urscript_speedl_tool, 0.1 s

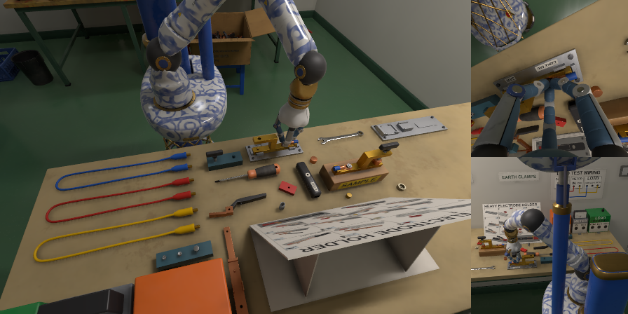R 168 539 499, -6 100 -2, 75 3 -66, 3, tips 0 -9 146, 9 4 146, -8 5 146. Base. Camera 583, 1 78 62, 100 -1 0

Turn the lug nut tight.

speedl(in_tool([0.003, 0.006, -0.001, 0.03, -0.17, 2.26]), a=5)
rq_move(249)
set_thumb([0.000, 0.000, 0.000])
set_index([0.000, 0.000, 0.000])
set_middle([0.000, 0.000, 0.000])
set_base([0.000, 0.000, 0.00])
